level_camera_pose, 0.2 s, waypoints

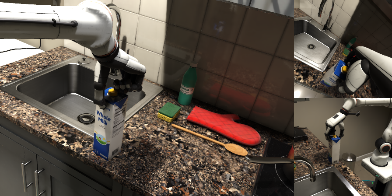R -36 443 710, 0 100 0, 53 0 85, 41, tips 21 23 170, 21 108 170, 9 62 105, -14 57 94, -31 56 84. Camera 1560, 8 51 86, 99 -15 0
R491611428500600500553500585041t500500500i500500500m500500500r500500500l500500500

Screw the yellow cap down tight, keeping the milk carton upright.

R491611428500600500553500585026t501507506i501495507m500500496r500500496l501500497
